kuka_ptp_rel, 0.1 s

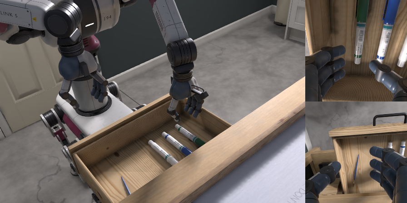R joints 152 33 49 97 -55 -75 -45, 595 -208 254, 0 0 -100, 0 100 0, 48, tips 0 -35 145, 23 31 146, 0 31 146, -23 31 146. L joints 138 -14 10 69 -2 -51 108, 680 76 86, -1 0 -100, 0 -100 0, 39, tips 0 31 144, 23 -26 146, 0 -26 146, -23 -26 146. Torso joints 119. Camera 1278 -427 716, -68 44 -59, 60 79 -11

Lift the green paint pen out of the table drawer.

R: PTP_REL {A1 -0.15, A2 -0.11, A3 0.00, A4 -0.20, A5 0.02, A6 -0.01, A7 -0.09}
R: GRIP(44.2)
R: SET_thumb({thumb_x 0.0, thumb_y -4.4, thumb_z 1.2})
R: SET_index({index_x 0.0, index_y 3.8, index_z 0.2})
R: SET_middle({middle_x 0.0, middle_y 3.8, middle_z 0.2})
R: SET_ring({ring_x 0.0, ring_y 3.8, ring_z 0.2})
L: PTP_REL {A1 -0.20, A2 0.01, A3 -0.06, A4 -0.26, A5 0.02, A6 -0.12, A7 -0.05}
L: GRIP(37.9)
L: SET_thumb({thumb_x 0.0, thumb_y 8.1, thumb_z 2.4})
L: SET_index({index_x 0.0, index_y -5.7, index_z 1.6})
L: SET_middle({middle_x 0.0, middle_y -5.7, middle_z 1.6})
L: SET_ring({ring_x 0.0, ring_y -5.7, ring_z 1.6})
